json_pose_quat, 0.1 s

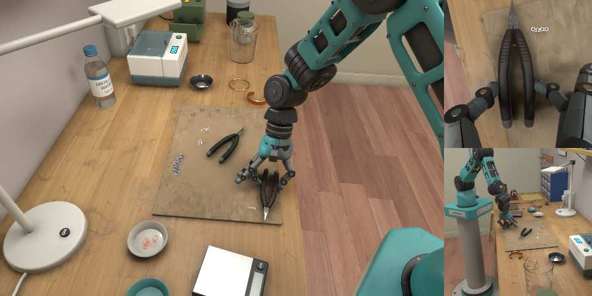R 407 -63 27, -20 36 -91, 88 47 0, 36, tips 0 -28 121, 19 75 118, 0 23 122, -19 75 118. Camera 211 372 612, 44 -55 -71, -77 -64 2
{"arm": {"position": [0.407, -0.063, 0.027], "rotation": [0.181, -0.502, -0.839, -0.108], "gripper": 0.036, "thumb": [0.000, -0.028, 0.121], "index": [0.019, 0.075, 0.118], "middle": [0.000, 0.023, 0.122], "ring": [-0.019, 0.075, 0.118]}}

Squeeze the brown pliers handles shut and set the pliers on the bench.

{"arm": {"position": [0.407, -0.063, 0.039], "gripper": 0.021, "thumb": [0.000, 0.007, 0.104], "index": [0.019, 0.075, 0.117], "middle": [0.000, -0.024, 0.092], "ring": [-0.019, 0.075, 0.117]}}
